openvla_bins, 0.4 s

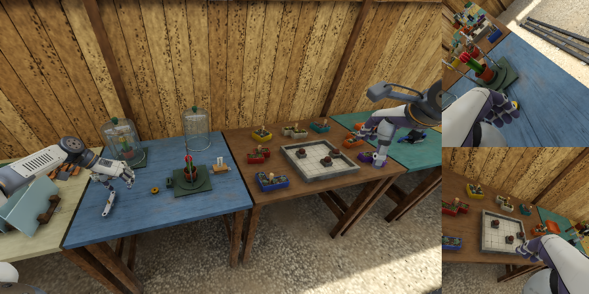R 375 4 453, 0 79 61, 29 -59 75, 96, tips 15 -12 123, 21 106 124, 4 106 125, -13 107 122, -28 104 102. L -406 160 720, 0 79 61, -98 11 -14, 54, tips 15 -12 124, 21 -81 126, 4 -81 125, -13 -82 122, -28 -84 109. Base. Camera 665, 0 -79 -61

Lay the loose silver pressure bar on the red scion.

128 128 128 128 128 128 255 128 128 128 128 128 128 128 128 128 128 128 128 128 128 128 85 157 128 128 130 129 143 128 128 128 128 128 128 128 128 128 128 128 128 128 128 128 128 128 128
